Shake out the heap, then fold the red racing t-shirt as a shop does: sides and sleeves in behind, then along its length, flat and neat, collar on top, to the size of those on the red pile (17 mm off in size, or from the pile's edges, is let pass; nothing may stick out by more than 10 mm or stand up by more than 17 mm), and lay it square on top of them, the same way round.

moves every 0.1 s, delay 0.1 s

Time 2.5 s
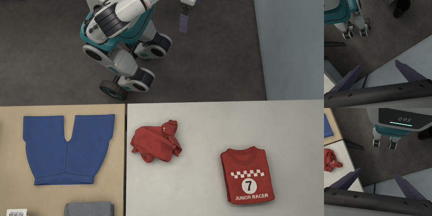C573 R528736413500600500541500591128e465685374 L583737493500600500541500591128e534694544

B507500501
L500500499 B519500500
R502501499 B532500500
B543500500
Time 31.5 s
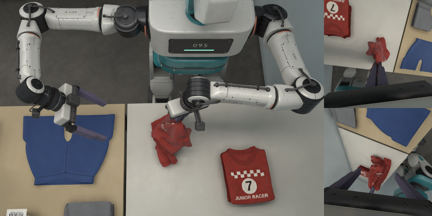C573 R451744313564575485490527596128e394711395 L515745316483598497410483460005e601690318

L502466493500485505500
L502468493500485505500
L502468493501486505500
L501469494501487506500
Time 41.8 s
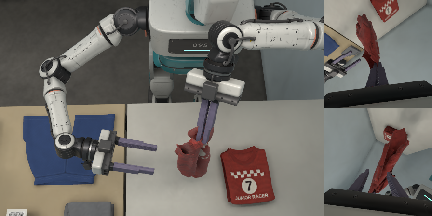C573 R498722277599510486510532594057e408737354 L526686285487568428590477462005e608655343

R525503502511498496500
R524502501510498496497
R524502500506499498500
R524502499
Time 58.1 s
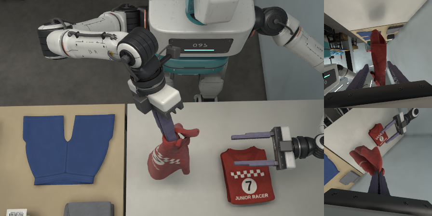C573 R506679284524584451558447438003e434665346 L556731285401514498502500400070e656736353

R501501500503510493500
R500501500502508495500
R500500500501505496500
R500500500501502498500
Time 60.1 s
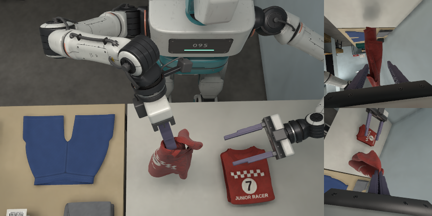C573 R506680279524584451520446418003e436663346 L550725283407521471530501405070e661728358

R500500492502510495500 L487491495502487497496
R500500492502510495500 L486492495502488497500
R500500492503510495500 L484492495501488497493
R500500492503510495500 L481493494501488497500
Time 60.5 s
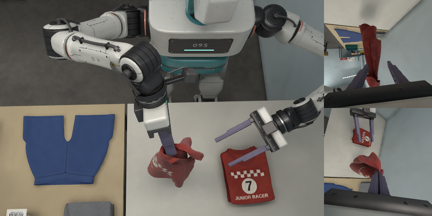C573 R506680276522584451503449414003e439663345 L544721281415526454548501412070e661719355

R500500492502510495500 L480493492502488497500
R500500493502509495500 L481494492502488497500e485488474
R500500494502508496500 L484495492501489498497
R500499496501506497500 L488495493500492499500
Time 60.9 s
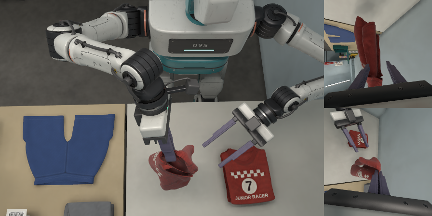C573 R506680273521584451487453413003e441663344 L535718278425531441562500422060e654714345

R501500497501504498500 L491497495500495499500
L495498498
R500500500500501500500 L499499499500499500500
hold
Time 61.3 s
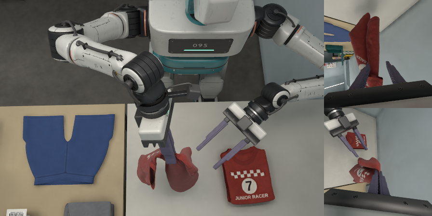C573 R507680272521585451483454413003e441662343 L533717277429531437566500425060e651714341

hold
hold
hold
hold
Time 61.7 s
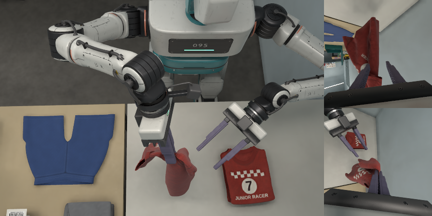C573 R507680272521584451483453413003e441662344 L533717277428531437566500425060e651714341

hold
hold
hold
hold
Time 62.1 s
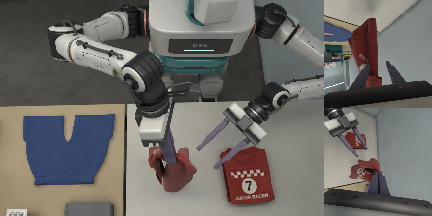C573 R507680272521584451483453413003e441662344 L533717277428531437566500425060e651714341

hold
hold
hold
hold
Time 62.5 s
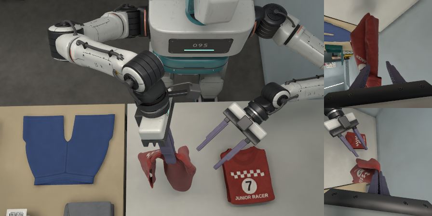C573 R507680272521584451483453413003e441662344 L533717277428531437566500425060e651714341

hold
hold
hold
hold
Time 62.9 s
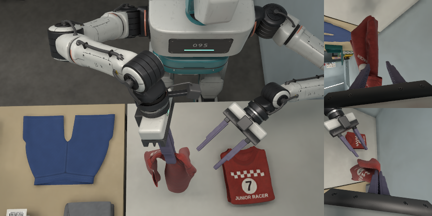C573 R507680272521584451483453413003e441662344 L533717277428531437566500425060e651714341

hold
hold
hold
hold
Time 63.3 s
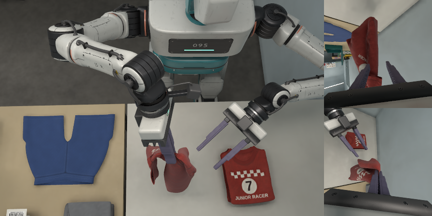C573 R507680272521584451483453413003e441662344 L533717277428531437566500425060e651714341

hold
hold
hold
hold
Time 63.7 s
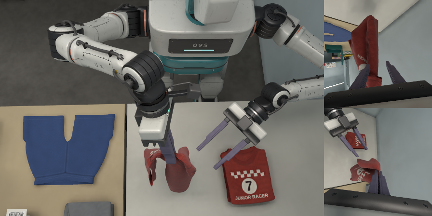C573 R507680272521584451483453413003e441662344 L533717277428531437566500425060e651714341

hold
hold
hold
hold
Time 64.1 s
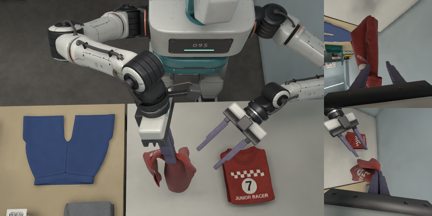C573 R507680272521584451483453413003e441662344 L533717277428531437566500425060e651714341

hold
hold
hold
hold
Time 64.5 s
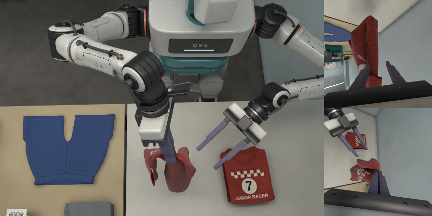C573 R507680272521584451483453413003e441662344 L533717277428531437566500425060e651714341

hold
hold
hold
hold
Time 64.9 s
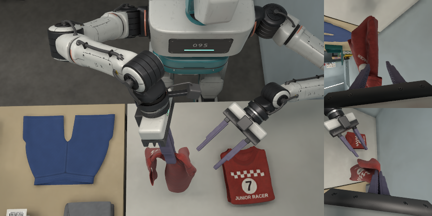C573 R507680272521584451483453413003e441662344 L533717277428531437566500425060e651714341

hold
hold
hold
hold
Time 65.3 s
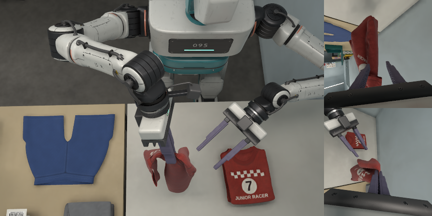C573 R507680272521584451483453413003e441662344 L533717277428531437566500425060e651714341

hold
hold
hold
hold
hold
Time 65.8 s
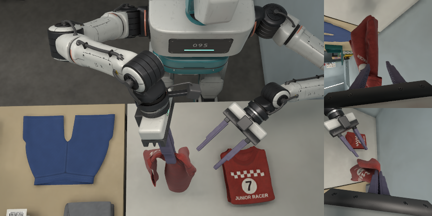C573 R507680272521584451483453413003e441662344 L533717277428531437566500425060e651714341

hold
hold
hold
hold
R500500501500498500500 L501500501
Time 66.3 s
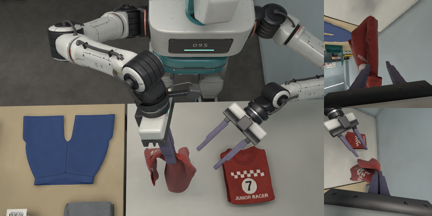C573 R507680272521584451483453413003e441662344 L533717277428531437566500425060e651714341

R500500502499496500500 L501500501500501500500
R499500503498494500500 L502500502500502501500
R499500504498493501500 L503501502500503501500
R500500506498491501500 L504501503500504501500
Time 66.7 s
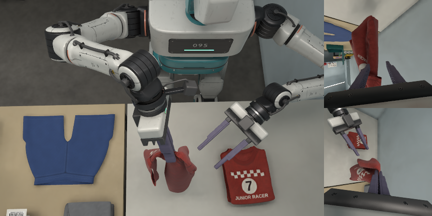C573 R506680273524583451491451413003e439664344 L534717278426531440564500423060e652714343

R500501506497489501500e488504504 L505501502499504501500
R499501506497489500500 L504501502499504501500
R499500507497489500500 L504501503500504501500
R500501506497488501500 L504501503500504500500
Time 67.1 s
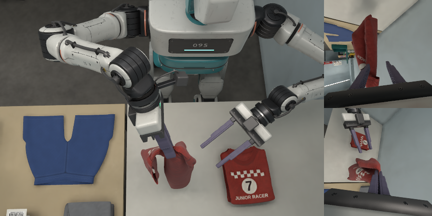C573 R506680276532581451505447415003e433666345 L536718279422529444559501419060e655715346

R500501506497488501500 L504501503499504501500
R499501506497489501500 L504501502499505501500
R500500507497489501500 L504501503500505501500
R500500507497489501500 L505500503500504501500
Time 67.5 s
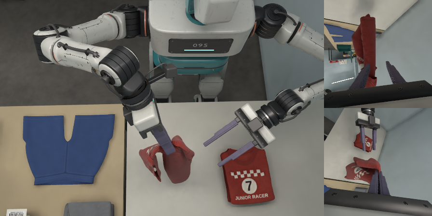C573 R506681279539580454521443420003e429670345 L538718280418527450553501415060e657715350

R500500506497489501500 L505501503500504501500
R499501506497488501500 L504500503499504501500
R499501506497488501500 L504501502499504501500
R499501506497489501500 L504501502500504501500
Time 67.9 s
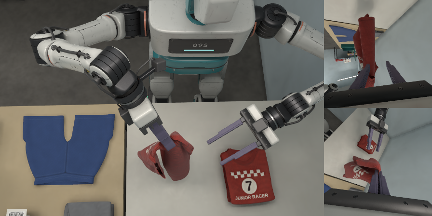C573 R506681281546578457536440428003e426673345 L540718281415526454547501412060e659716352

R500501506497489501500 L504501503500504501500
R500501506497489501500 L504501503499504500500
R499500507497489501500e494504503 L504501503499504500500
R499500507497489501500 L505500502500504501500
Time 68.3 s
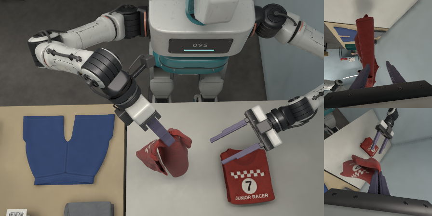C573 R505681284552577462548437439002e423676346 L541719282412525460542500409060e660718354

R500500506497489501500 L505501503500504501500
R500501505497489501500 L504501503499504501500
R499501506497488500500 L504501502499504501500
R499501507497488500500 L504501503500504501500
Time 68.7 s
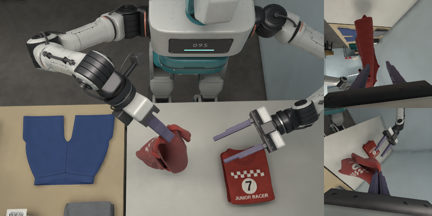C573 R505682287557575468558435451002e422679345 L544719284409523465536500407060e660721355

R500501506497489501500 L504501503500504501500
R500500506497489501500 L504501502500504501500
R500500506497489501500 L504501503499505501500e500503501
R499501506496489501500 L504501503499505501500
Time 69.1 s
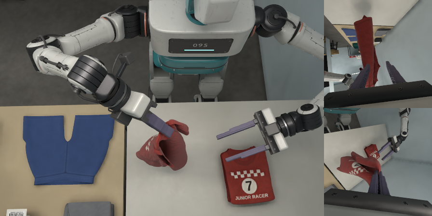C573 R505682290561575474566434465002e421681344 L545720285407521471530500404060e660723356

R499501507496489501500 L504500503500504501500
R500501506497490501500 L503500503500503501500
R500500505498491501500 L503501502499503501500
R500500504499493501500 L503501501
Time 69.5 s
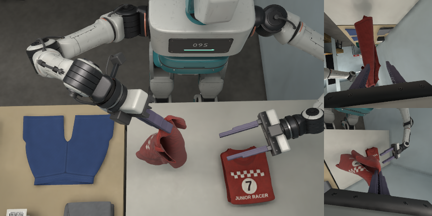C573 R505682292564575480572433479002e421682343 L547720286405520476524500403060e660725356

R500500502499496500500 L502500501500502500500
R500500501499498500500
hold
R500500500
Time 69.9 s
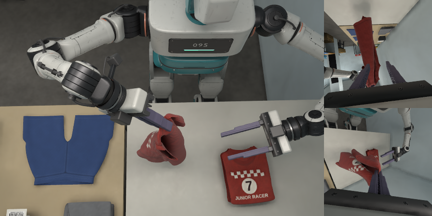C573 R505682293564575482573433483002e421683343 L548720286404520478523500403060e660726356

hold
hold
hold
hold
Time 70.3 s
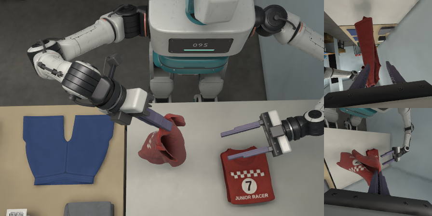C573 R505682293564575482573433483002e421683343 L548720286404520478523500403060e660725356

hold
hold
hold
hold
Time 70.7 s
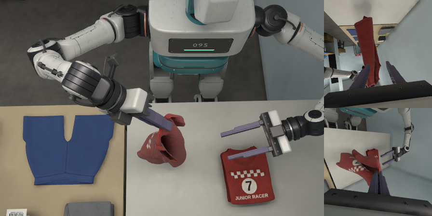C573 R505682293564575482573433483002e421683343 L548720286405520478523500403060e660725356

hold
hold
hold
hold
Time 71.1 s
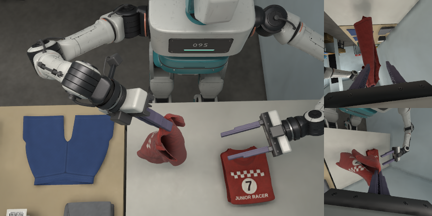C573 R505682293564575482573433483002e421683343 L548720286405520478523500403060e660725356

hold
hold
hold
hold
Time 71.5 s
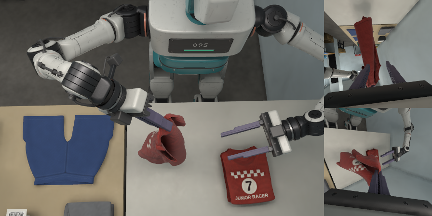C573 R505682293564575482573433483002e421683343 L548720286405520478523500403060e660725356

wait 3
L496502499500502500500
L490504497500504501495
L485505493500507501500
L480507491500510501492
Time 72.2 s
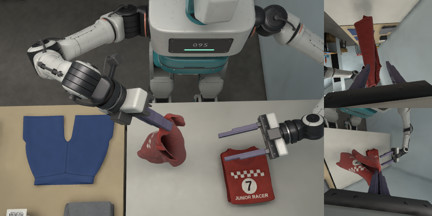C573 R505682293564575482573434483002e421683343 L544721285403519484516500401060e656728350

L475508491500512502500
L473509490500513502500e470509467
L472509488500513502496
L472509488500513502492
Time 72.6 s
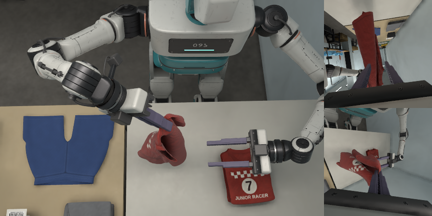C573 R505682293564575482573434483002e421683343 L532725280401516504496500400048e642733336

L471510489500513502500
L472509489500513501497
L475508489500511501500
L478508490500509501500
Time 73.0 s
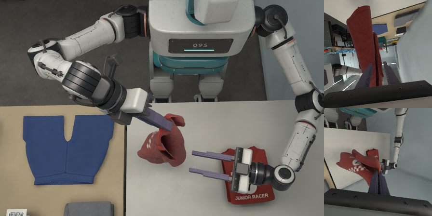C573 R505682293564575482573434483002e421683343 L520729275404513524476500403041e622735323

L484506493500507501500
L489504495500505500500
L495502497e486500496
L498501499500500500500
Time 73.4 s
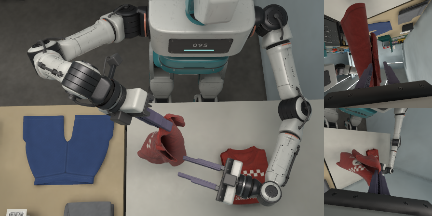C573 R505682293564575482573433483002e421683343 L514731273406512533467500406041e610733318

hold
hold
hold
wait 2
L498500501500500500497
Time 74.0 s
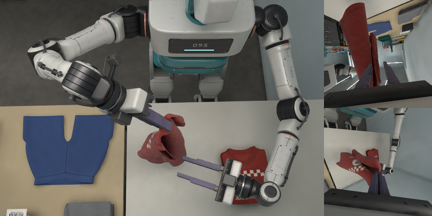C573 R505682293564575482573433483002e421683343 L514731273406512532468500405041e610734319

L496500503
L492500505
L490501506
L487501507
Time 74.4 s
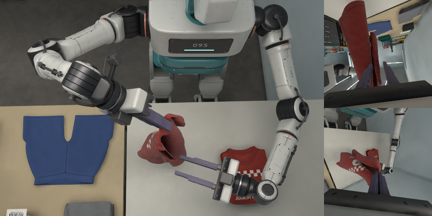C573 R505682293564575482573433483002e421683343 L511731275406512532467500405038e610735319

L486501506
L485502507
L485502506
L486502505500500500497
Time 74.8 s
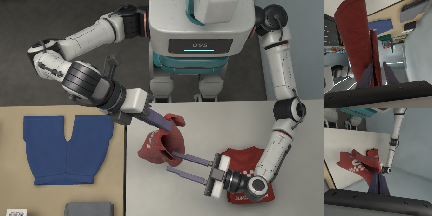C573 R505682293564575482573433483002e421683343 L505732278406512532467500405038e608737319

L488502503
L490501503
L493501501
hold
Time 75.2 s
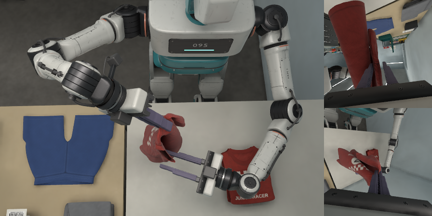C573 R505682293564575482573433483002e421683343 L500732279406512532467500405035e605737319

hold
L500500500500500500465
hold
hold
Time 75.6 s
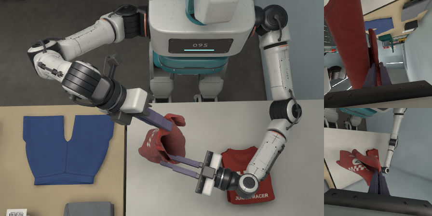C573 R505682293564575482573433483002e421683343 L500733279406512532467500405003e605737319

hold
hold
hold
hold
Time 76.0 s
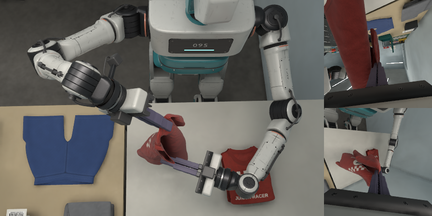C573 R505682293564575482573433483002e421683343 L500733279406512532467500405003e605737319

hold
hold
hold
hold
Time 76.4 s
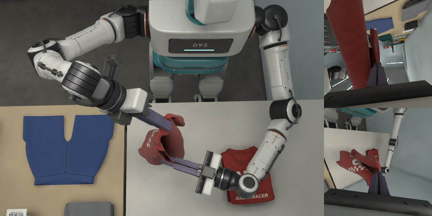C573 R505682293564575482573433483002e421683343 L500733279406512532467500405003e605737319

hold
hold
hold
hold
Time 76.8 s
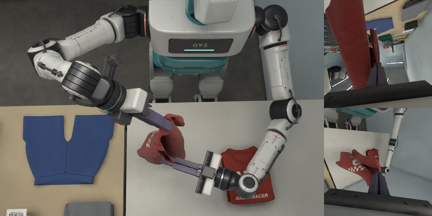C573 R505682293564575482573433483002e421683343 L500733279406512532467500405003e605737319

hold
hold
hold
hold
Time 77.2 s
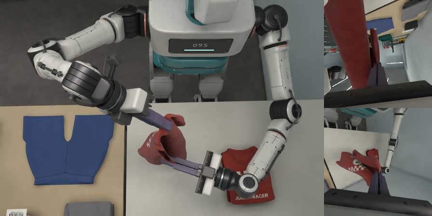C573 R505682293564575482573433483002e421683343 L500733279406512532467500405003e605737319

hold
hold
hold
hold
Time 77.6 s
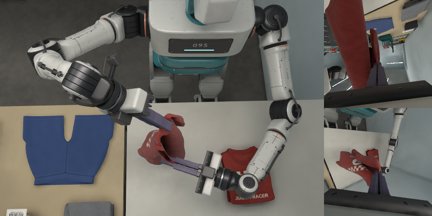C573 R505682293564575482573433483002e421683343 L500733279406512532467500405003e605737319

hold
hold
hold
hold
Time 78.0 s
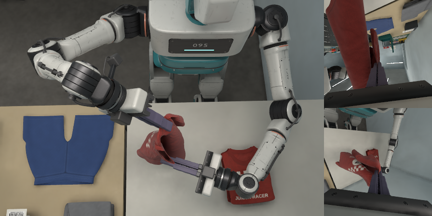C573 R505682293564575482573433483002e421683343 L500733279406512532467500405003e605737319

hold
hold
hold
hold
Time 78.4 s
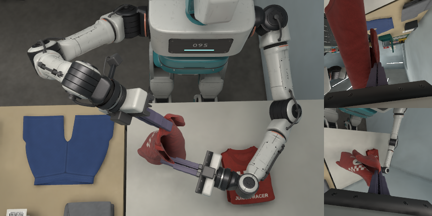C573 R505682293564575482573433483002e421683343 L500733279406512532467500405003e605737319

hold
hold
hold
hold
hold
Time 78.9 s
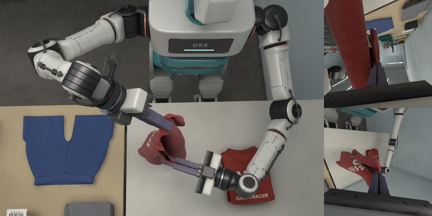C573 R505682293564575482573433483002e421683343 L500733279406512532467500405003e605737319

hold
hold
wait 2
R498500500499499501500 L503499501499499499500
R497500501497497502500 L505499501499498498500
